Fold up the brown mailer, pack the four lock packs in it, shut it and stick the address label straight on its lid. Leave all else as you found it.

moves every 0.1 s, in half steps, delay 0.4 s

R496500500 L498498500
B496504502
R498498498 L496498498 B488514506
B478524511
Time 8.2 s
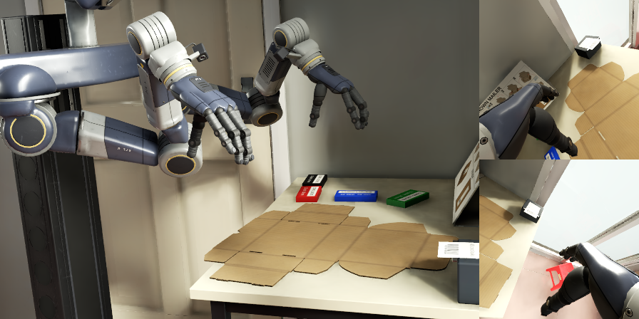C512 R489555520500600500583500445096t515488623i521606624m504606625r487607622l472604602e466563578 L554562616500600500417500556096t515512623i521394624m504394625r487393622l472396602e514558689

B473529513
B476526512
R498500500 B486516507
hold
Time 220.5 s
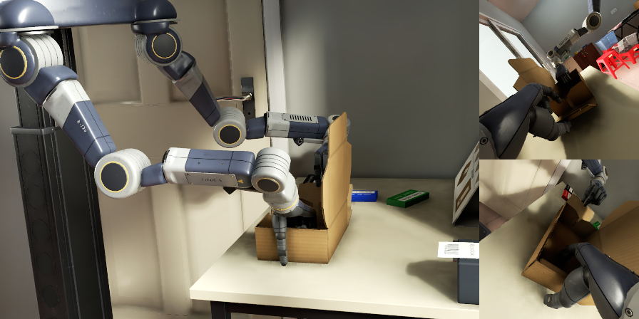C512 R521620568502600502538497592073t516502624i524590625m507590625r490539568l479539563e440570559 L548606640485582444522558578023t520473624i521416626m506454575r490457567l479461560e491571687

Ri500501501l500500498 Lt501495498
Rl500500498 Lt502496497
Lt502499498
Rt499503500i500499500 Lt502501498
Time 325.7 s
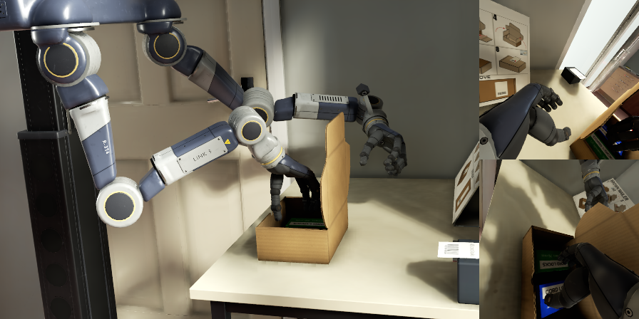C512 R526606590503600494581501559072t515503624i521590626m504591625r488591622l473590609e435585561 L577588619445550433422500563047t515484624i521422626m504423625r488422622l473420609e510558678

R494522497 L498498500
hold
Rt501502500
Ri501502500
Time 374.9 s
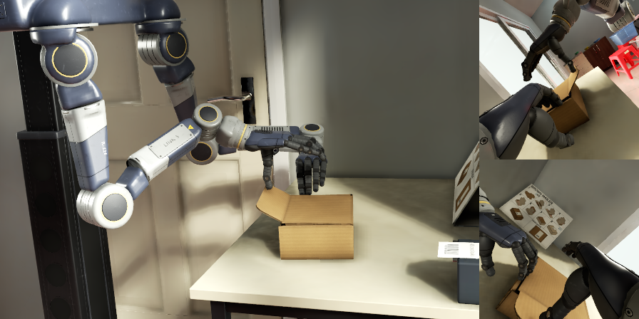C512 R529588607546588496588453493096t515477617i521617618m504617619r487618615l472613596e427587564 L535607628493581441510559580063t515497625i521425625m504413627r488409621l473409608e471581685

L496518497i500479500
L497520493i500482499
L497522491i500484499m500507500
L497520493i499485498m500511500
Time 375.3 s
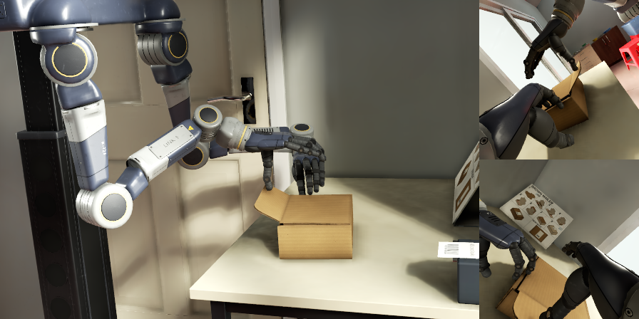C512 R529588607547588496588453493096t515477617i521617618m504617619r487618615l472613596e427587564 L535608629498582442502558582064t515497625i521429626m503407626r488409621l473409608e464584681

Li499487498m501516500
Li499488498m501519501
Lm501522501
Li499488499m501525501
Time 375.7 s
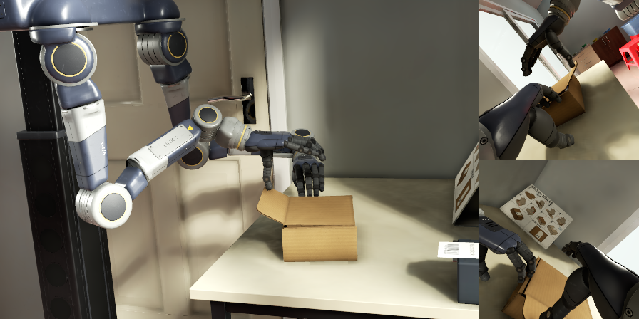C512 R529588607547588496588453493096t515477617i521617618m504617619r487618615l472613596e426586564 L534611629499581441503559581077t515497625i521413626m504397624r488409621l473409608e464584681

Li499487499m501527500
Lm501530500
R496498499 Li499486498m501532499
Li499485498m501533498
Li499484497m501535497
Li499483497m501537496
Li499482497m501539496
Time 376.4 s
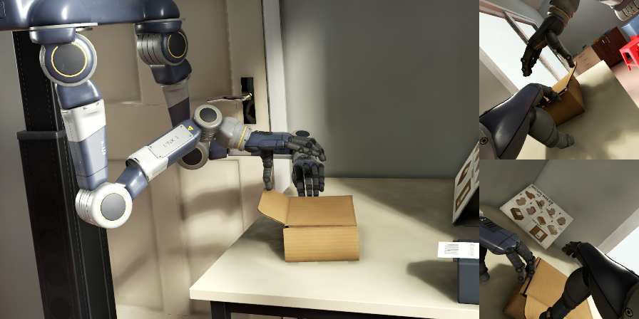C512 R529588607547588496588453493096t515477617i521617618m504617619r487618615l472613596e426586564 L534611629499580440503560580078t515497625i521412626m504397624r488409621l473409608e464584681

R494506497 L499514496506498503500i500481497m501540495
R486522498 L499518496501498504500i500480496m501540494
R482536497500502500500t499499500 L499522496497498504500i500479496
R488544498 L499524494497500504500i500478496m501540493
R498546500 L499524494499500504500i500478496
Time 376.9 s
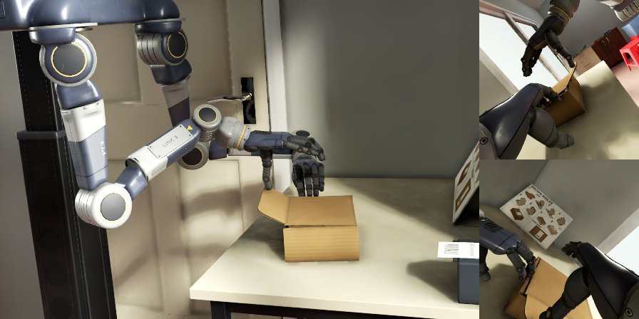C512 R528588607547588496588453493096t515477617i521617618m504617619r487618615l472613596e426586564 L534611628499580440504560580076t515497625i521414626m503399625r488409621l473409608e464584681

R507544497t499498499 L499522494503498505500i500477495
R513536496 Li500477495
R517530495 Li499476495
R519522495
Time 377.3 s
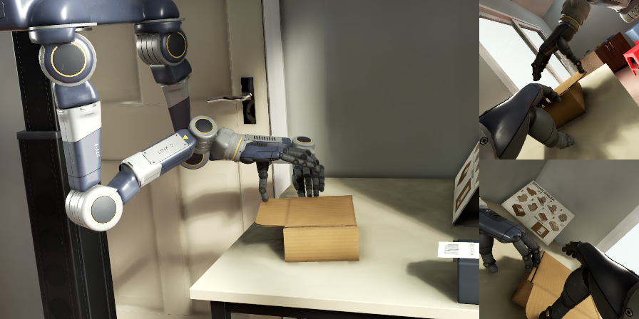C512 R526596607547588496588453492096t515478618i521617618m504617619r487618615l472613596e422587562 L534612628498575434504566575076t515497625i521413625m504399625r488409621l473409608e465584681

R523514493 Li499475495
R525506494
R523498493 Li500474495
R519492497t502501500
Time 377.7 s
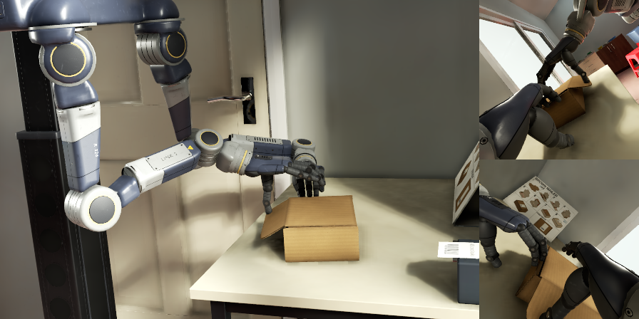C512 R528603607546589496588454492096t515476616i521617618m504617619r487618615l472613596e421587562 L534612628499574433503567574077t515497625i521412625m504399625r488409621l473409608e465584681

R516484498
R514482498t503502501 Li501479495
R513480496 Li502479495
R513478496t502503501 Li502480495
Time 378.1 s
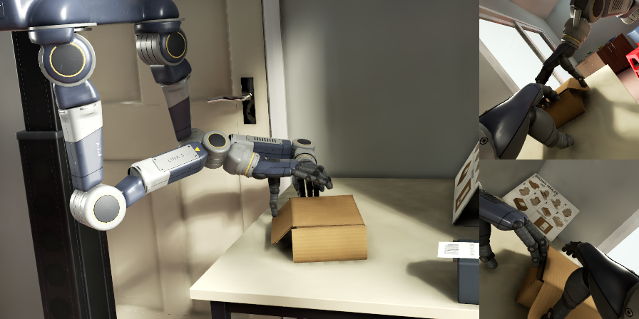C512 R532604606545589496589454492096t513475616i521617618m504617619r487618615l472613596e424587563 L535612628499574433503567574079t515497625i520408625m504399625r488409621l473409608e465584681

R510480498
R509484497
R505490497t500502500 Li502481495
Rt499501500
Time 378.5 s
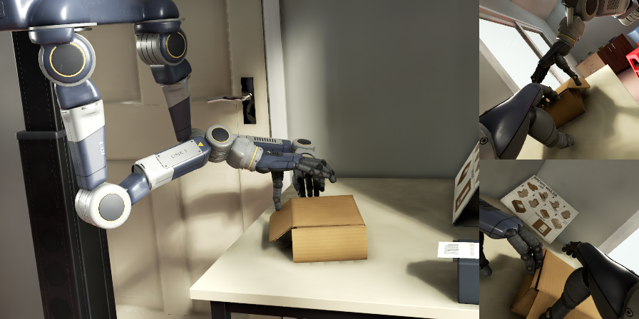C512 R534600606546589496589454492096t516475616i521617618m504617619r487618615l472613596e426587564 L535612628499574433503567574079t515497625i520408626m504399625r488409621l473409608e465584681

hold
hold
Rt499499500 Li502482495
hold
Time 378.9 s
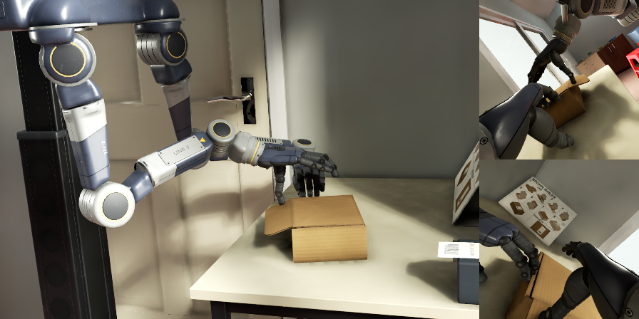C512 R535597606546589496588454492096t517478617i521617618m504617619r487618615l472613596e428586564 L535612628499574433503567574079t515497625i521408626m504399624r488409621l473409608e465584681

hold
Rt499499500 L499502504512494504500i502483496
R498500498500498500500 L506486513514490502500i502484497
R492496497500492500500t498500500 L529478510514490502500i500499501m500510499
R484490498500488498500 L552480506514496504500i499514504m500483505
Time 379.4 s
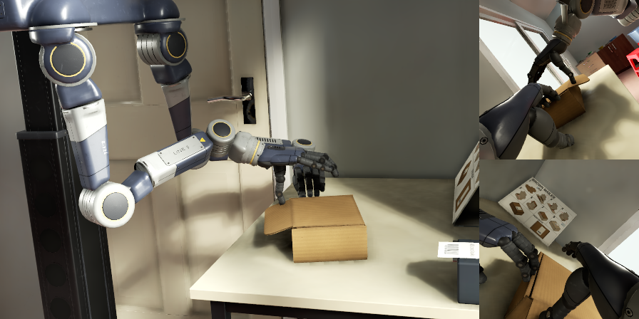C512 R536597606546588496588453492096t516477617i521617618m504617619r487618615l472613596e428586564 L535612628499574433503567574079t515497625i521407625m504399624r488409621l473409608e465584681

R476492498500490498500 L573490499515502508500i498516503m499476505
R472498500 L588500493517504509500i499512502m500480503
R473504502 L595504490519504509500e616438520
R475506502t501500500 L591504486517504509500m500495501e615432502
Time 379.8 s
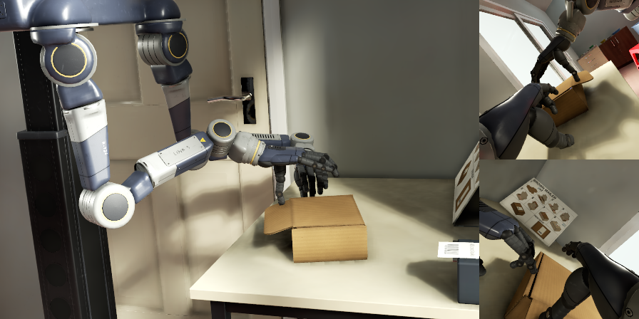C512 R535597606546589497589454494096t515476617i521617618m504617619r487618615l472613596e427587564 L538610630501578438498562578068t515497625i523392622m505436619r488409621l473409608e465584681

R480508501 L569504474515504506500
R484506500 L542508462516502504500
R488502500t501500500 L516510460512502502500
Rt501500500 L495508465508502501500
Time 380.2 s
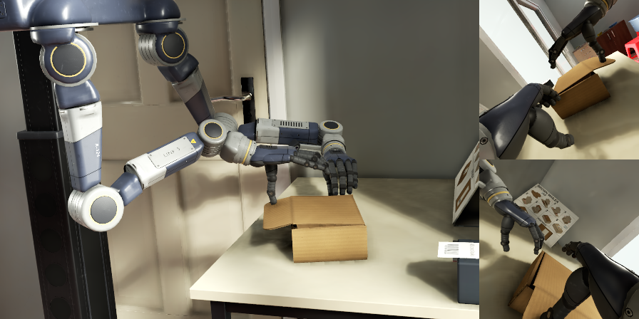C512 R530596606547588499588453498096t514477617i521617618m504617619r487618615l472613596e422587562 L557610630494585448496552585072t515497625i521409626m504411625r488409621l473409608e487573688

Rt502499500 L485504477
L481502491
L486500498
Rt501500500 L492500499
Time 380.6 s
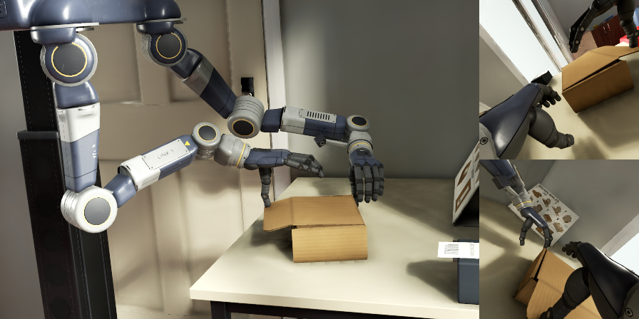C512 R527597606547588499588453498096t515477617i521617618m504617619r487618615l472613596e419587562 L567612623488590457496542591073t515497625i521409626m504409625r487409621l473409608e502564683

hold
hold
hold
hold
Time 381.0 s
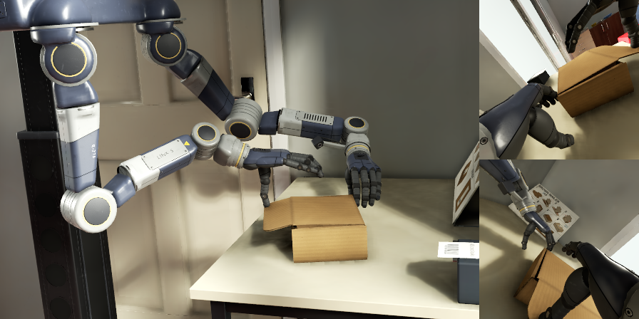C512 R527597606547588499588453498096t516476617i521617618m504617619r487618615l472613596e419587562 L565613620488590459496541591073t515497625i521409626m504409625r487409621l473409608e500566683

L496498499i500500499
Rt500501501
L496498499
Rt499501501
Rt499501500 L496498499
hold
R498506500t499501500
R498516500 Li501500501
R500524500
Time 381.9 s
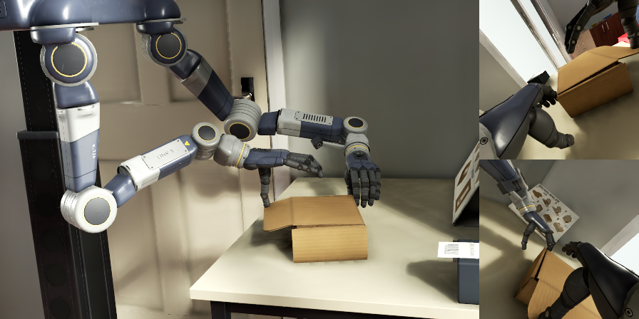C512 R527597606547589499588453498096t516476617i521617618m504617619r487618615l472613596e419587562 L564613620488590459496541591073t515497625i521409625m504409625r487409621l473409608e500567683

R504528499
R509530497
R512528498499502496500
R510526498499500494500t500499500
R502524498501500494500
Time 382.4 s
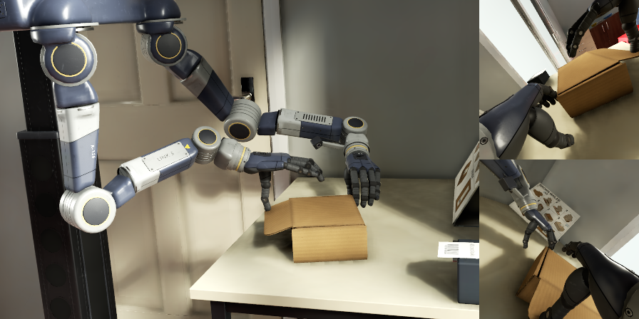C512 R527600607547588499588453498096t515477617i521617618m504617619r487618615l472613596e418587561 L564613620488590459496541591073t515497625i521409625m504409625r487409621l473409608e500567683

R496522497501500494500
R490518498499500494500
R488518498499500494500t499501500
R488516500499500492500
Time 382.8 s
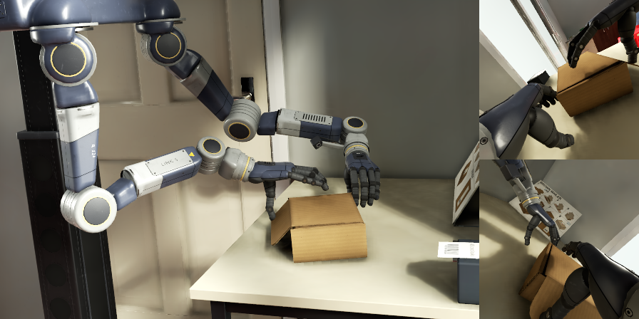C512 R530606607548588499588452498096t515477617i521617618m504617619r487618615l472613596e419587562 L564613620488590459496541591073t515497625i521409626m504409625r487409621l473409608e500567683

R492506501
R496500499501500496500t500501500
Li500500499
hold
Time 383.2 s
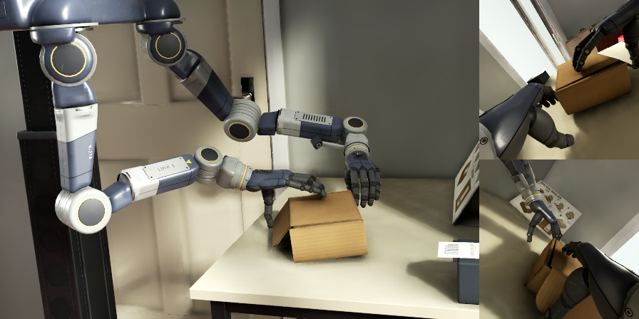C512 R528610606550587499587450498096t515476617i521617617m504617619r487618615l472613596e416587561 L564613620488590459496541591073t515497625i521409626m504409625r487409621l473409608e500567683

hold
hold
R509494495500502500500
R519490495500504500500
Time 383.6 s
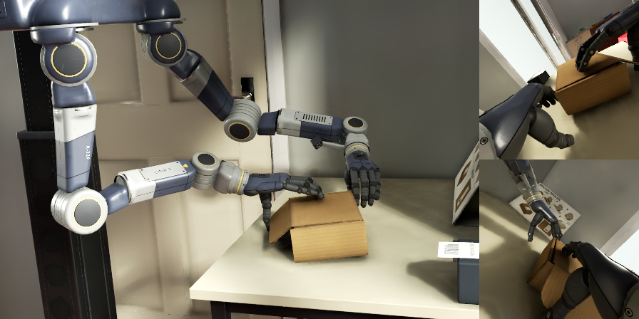C512 R527611607553585499585447498096t515477617i521617617m504617619r487618615l472613596e414587560 L564613620488590459496541591073t515497625i521410626m504409625r487409621l473409608e500567683

R525486494 Li502499501
R525484496500500502500
R525480498499500504500 Li503499501
R523476497 Li504499500
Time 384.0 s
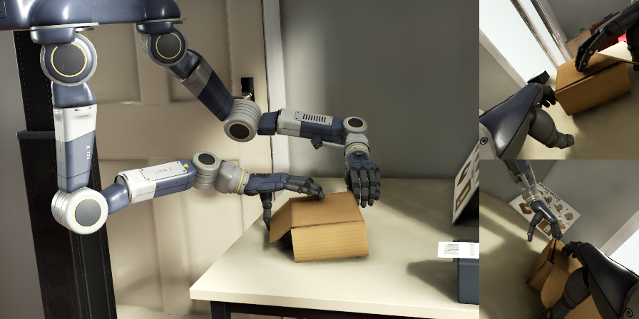C512 R528611606552585499585448497096t515477617i521617617m504617619r487618615l472613596e415587561 L564613620488590459496541591073t515497625i520410625m504409625r487409621l473409608e500567683

R521472497502500502500 Li504499500
R516468498501500504500
R512466498501500504500
R510466498499500504500
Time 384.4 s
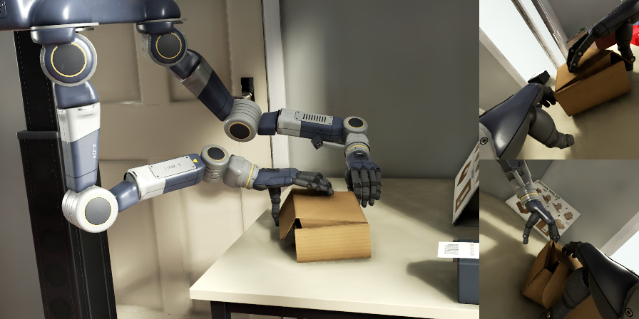C512 R533608606550586498586450497096t515477617i521617617m504617619r487618615l472613596e420587562 L565613620488590459495541591073t515497625i519410626m504409625r487409621l473409608e500567683

R509466497t501500501
R508466499 Li502498500
R510472500 Li502497500
R512478498 Li501497499
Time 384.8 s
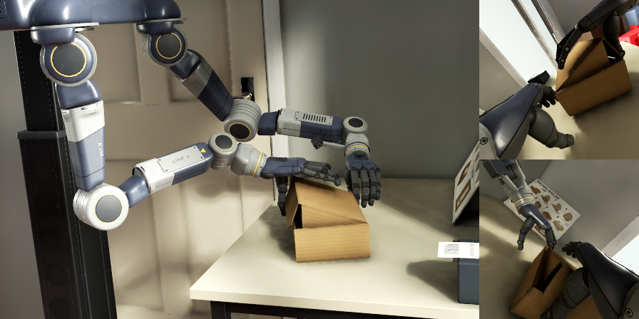C512 R537602605548588498588452496096t514477617i521617617m504617619r487618615l472613596e425587563 L565613620488590459495541591072t515497625i521410626m504409625r487409621l473409608e500567683

R515484496
R515490496t500502501
hold
hold
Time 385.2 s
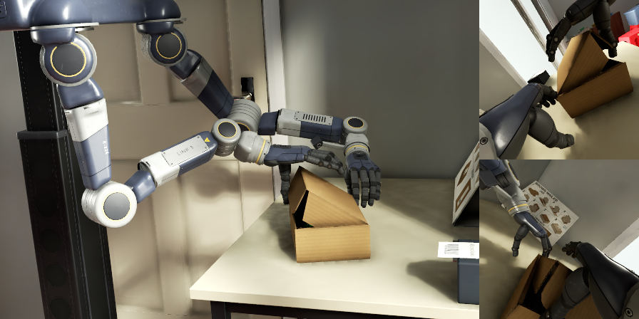C512 R539595605547588498588453497096t515475617i521617617m504617619r487618615l472613596e429586564 L564613620488590459496541591073t515497625i522410626m504409625r487409621l473409608e500567683

R498498500t500503500
Li501499500
Rt500503501i500493505m500491506r500493506l498496503
Ri500483506m500485504r500482506l499490507
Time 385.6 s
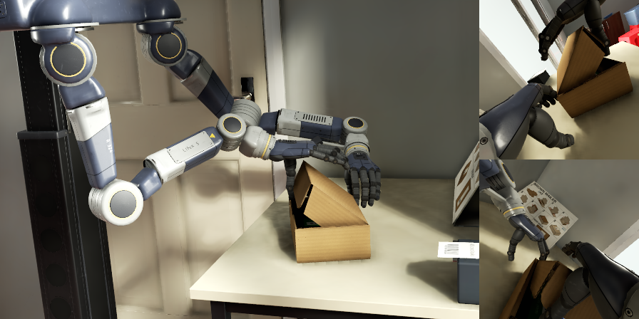C512 R542593605547588498588453497096t515475617i521617617m504617619r487618615l472613596e432586565 L564613620488590459496541591073t515497625i522409625m504409625r487409621l473409608e500567683

Ri501482506m499482503r499482505l498485509
Ri502481505m498485503r497481504l495484508
Ri503484503m498488503r496481502l496483507 Li500500501
Ri502485502m499489503r498482501l497484505
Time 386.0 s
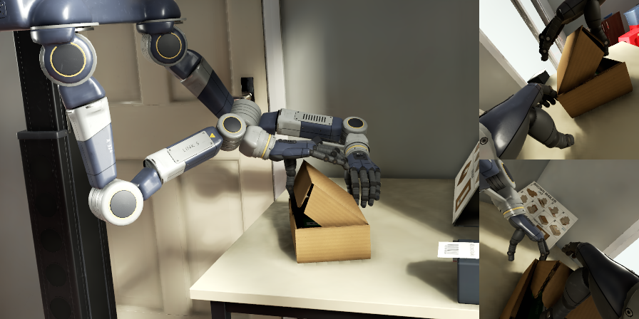C512 R542593605547588498588453497096t515477617i521614620m504614622r487615618l471610598e432585565 L564613620488590459496541591073t515497625i521409625m504409625r487409621l473409608e500567683

Ri500484501m500487502r500482500l498489503
Ri499486500m500487501r501485500l499494501
Ri499487500m501487500r502486500l499498500
Ri499487500m501487500r502487499l500498500
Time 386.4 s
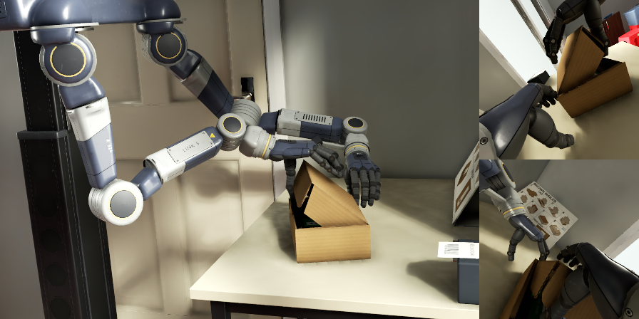C512 R542593605547588498588453497096t514478617i524590626m502594626r484589623l468587610e432585565 L564613620488590459496541591073t515497625i521409625m504409625r487409621l473409608e500567683

Ri499488499m501487499r502487498l502495500
Ri499487499m500487499r502485497l502494500
Rt500502500i498485497m500487498l502494500 Li501501499
Rt498503500i498484496m501487497r501490497l502495499
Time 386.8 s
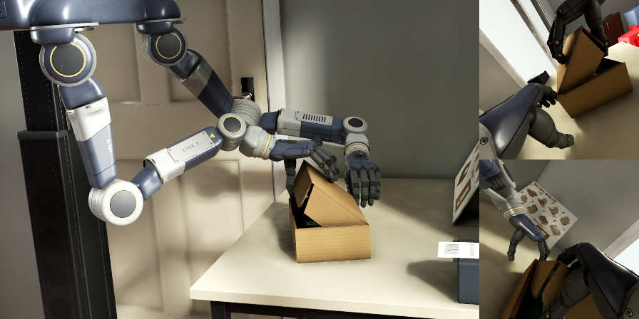C512 R542593605547588498588453497082t514478617i523573627m503578627r485571623l467578612e432585565 L564613620488590459496541591073t515497625i521409626m504409625r487409621l473409608e500567683

Rt497503501i498482494m501486496r501494498l502495499
Ri499483494m501486496r500498499l502496499 Li499499500
R496506499501502504500i499483494m501486495r500499500l502495499
R498510500500500510500
